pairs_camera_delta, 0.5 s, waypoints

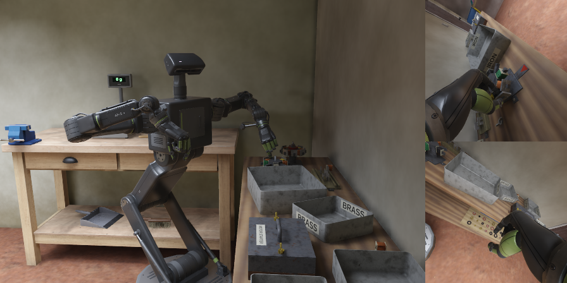R -123 57 1392, 1 98 22, 98 4 -21, 13, tips 15 27 124, 15 67 126, 7 43 74, -10 40 66, -21 39 60. L 287 68 1866, 36 92 17, 10 -21 97, 4, tips 15 -33 124, 16 -60 125, 6 -44 74, -10 -40 66, -21 -39 59. Base. Camera 562, -2 -98 -21

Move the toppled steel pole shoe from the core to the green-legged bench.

R: position x=+0 y=+0 z=+0 rotation rx=+0.1 ry=+0.0 rz=+0.1 grip=-1 thumb thumb_x=+0 thumb_y=+0 thumb_z=+0 index index_x=+0 index_y=+0 index_z=+0 middle middle_x=+0 middle_y=+0 middle_z=+0 ring ring_x=+0 ring_y=+0 ring_z=+0 little little_x=-1 little_y=+0 little_z=+0 | L: position x=+0 y=+7 z=+1 grip=-4 thumb thumb_x=+0 thumb_y=-4 thumb_z=+0 index index_x=+0 index_y=+4 index_z=+0 middle middle_x=+0 middle_y=+0 middle_z=+0 ring ring_x=+0 ring_y=+0 ring_z=+0 little little_x=+0 little_y=+0 little_z=+1 | base forward=+0 left=+0 turn_left=+0.0
